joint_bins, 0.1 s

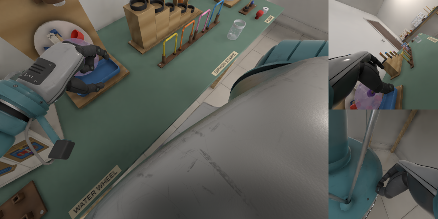R joints -6 13 -18 56 97 -31 -105, 161 -149 288, -22 22 -95, 70 71 0, 7, tips 15 30 124, 16 60 125, 6 45 65. L joints 106 37 -85 138 29 -41 61, 447 -65 918, 29 -53 -79, -30 74 -60, 37, tips 15 -11 125, 15 -83 126, 7 -44 74. Torso joints 112. Base. Head -45 68. Camera 204 -40 1134, 26 -26 -93, -71 -71 0

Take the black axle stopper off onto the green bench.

128 128 128 128 128 128 128 0 128 128 128 128 128 128 128 128 128 128 128 128 128 128 128 128 99 128 128 128 128 128 128 128 128 128 128 128 128 128 128 128
